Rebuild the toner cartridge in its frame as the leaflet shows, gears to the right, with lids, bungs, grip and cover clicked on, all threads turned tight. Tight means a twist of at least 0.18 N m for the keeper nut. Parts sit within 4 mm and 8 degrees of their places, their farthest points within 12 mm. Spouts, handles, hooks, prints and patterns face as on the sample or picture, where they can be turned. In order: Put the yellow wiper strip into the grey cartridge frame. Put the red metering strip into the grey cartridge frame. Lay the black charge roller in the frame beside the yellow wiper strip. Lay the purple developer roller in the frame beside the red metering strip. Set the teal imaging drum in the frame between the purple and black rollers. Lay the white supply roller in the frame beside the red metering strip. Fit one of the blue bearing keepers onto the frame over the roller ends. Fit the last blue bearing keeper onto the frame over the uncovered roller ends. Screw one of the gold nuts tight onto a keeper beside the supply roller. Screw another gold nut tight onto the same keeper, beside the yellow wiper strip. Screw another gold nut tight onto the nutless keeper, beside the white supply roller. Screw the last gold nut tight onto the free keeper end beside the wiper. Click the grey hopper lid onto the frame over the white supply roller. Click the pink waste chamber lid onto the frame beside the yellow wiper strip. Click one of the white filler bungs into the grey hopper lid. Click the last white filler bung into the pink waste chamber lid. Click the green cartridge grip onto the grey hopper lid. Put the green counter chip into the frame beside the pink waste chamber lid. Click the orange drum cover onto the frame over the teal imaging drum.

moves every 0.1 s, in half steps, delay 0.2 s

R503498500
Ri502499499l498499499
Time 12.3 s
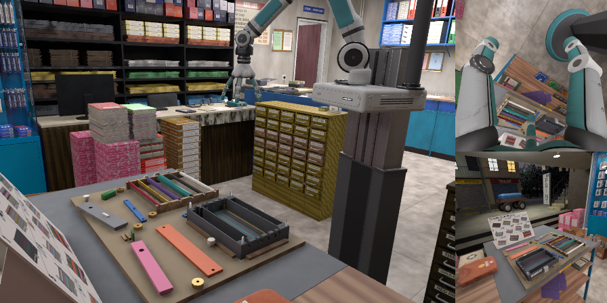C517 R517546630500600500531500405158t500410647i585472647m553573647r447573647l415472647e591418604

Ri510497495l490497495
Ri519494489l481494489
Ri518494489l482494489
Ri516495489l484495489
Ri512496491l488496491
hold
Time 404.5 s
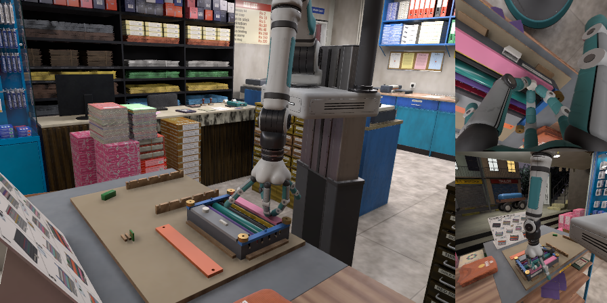C517 R530604462500600500531500405013t500487646i608465633m509513646r491511647l391464633e541444492

R505530510t500526481i494502504m485479484r516481484l506502505
R505530510t500528478i494502504m484477482r517479481l506502504
R505526510i494502504l506502504
R503512505t500528479i493502504r517479482l506502504
R500498503i493502504l507502504
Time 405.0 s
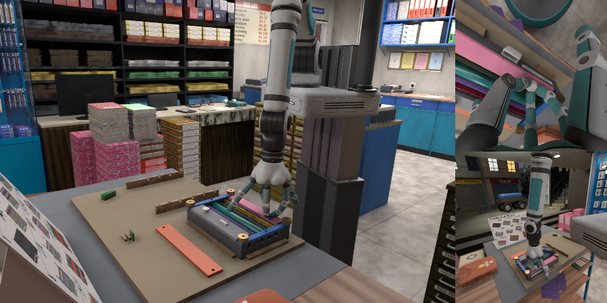C517 R530605462500600499531499405013t500487645i600468639m509513646r491511646l400467639e541445491

R502496501
R502496501i495502502
Rl503501501
hold
Rt500522485m487482487r513483487
Rt500508495i501500500m495494496r505494496l499500500
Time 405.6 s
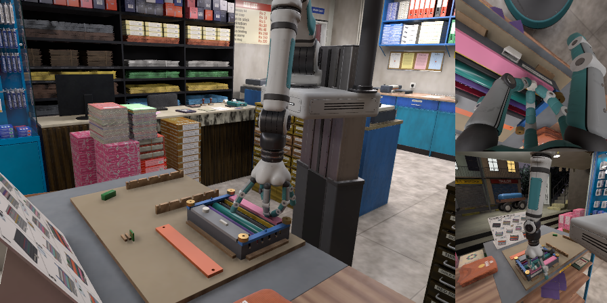C517 R530604462500600501531500405013t500487645i589471645m509513646r491511646l409470644e541445492

Rt500499500m500501500r500501500l498499499
hold
Rm500501500r500501500
Rt500500499m500501499r500500499
R500500503t500498499m502502499r499502499
Rt500493500i507497496m504505500r496506500l493498496
Rt500492500i513495492l488497493
Rt500495501i513496492m502503501r498504501l487496492
R500494503i513496491l488497491
R499474504500498500500i510497492r500501500l491497492
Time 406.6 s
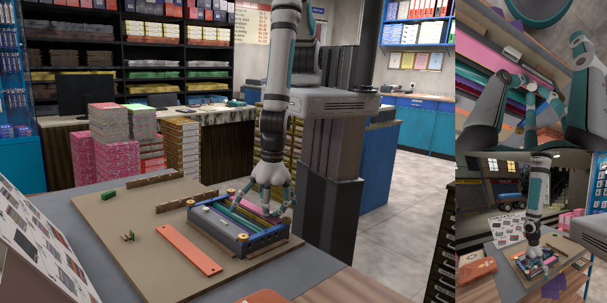C517 R530604462500600500531500405027t500479646i596469641m513518646r487517646l402468640e541445492

R489456506500496500500i508497493l493498494
R453460520499492502500
R419474536500490500500i503499497
R396488545500486500500
R387496545500484500500
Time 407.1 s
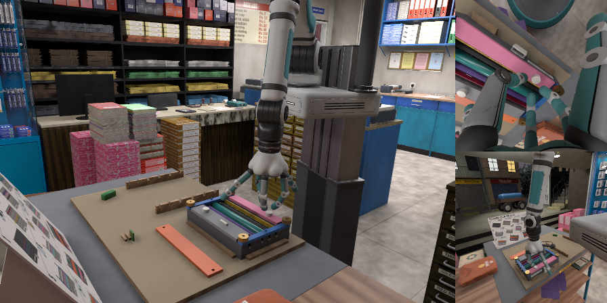C517 R526598464500600500534500406031t500477647i611464630m514519647r486519646l387463629e540439497

R387498545500482500500
R389498547500482500500
R389500547500480503500
R389500547500480503500
R387498545502480501500
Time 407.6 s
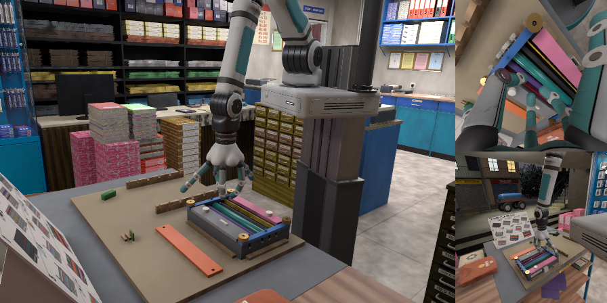C517 R497596475501600500548499412031t500477647i612463629m514519647r486519646l387463629e522440507

R387498548502480501500
R387498548500478503500
R389498547499478502500
R389498547500478500500
R389498547502478501500
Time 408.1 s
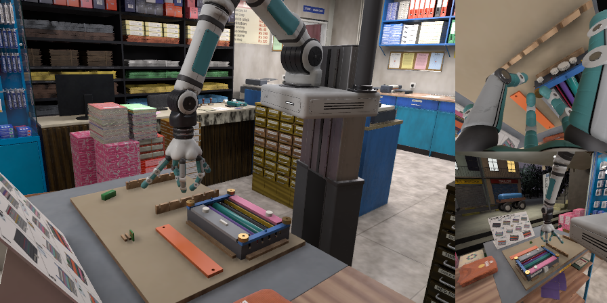C517 R466596487500600500564500423031t500477647i612463629m514519647r486519646l387463629e507445517

R389498547500480503500
R389498547499480502500
R389498547500480500500
R389498547502482501500
R389502547500484503500
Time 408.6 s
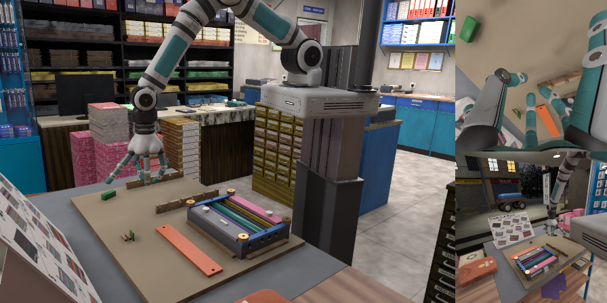C517 R435596499501600500578499438031t500477647i612463629m514519647r486519646l387463629e495455526

R393510545499484502500
R412536538499486502500
R435562529500488503500
R466562515500492503500
R490544505500496503500
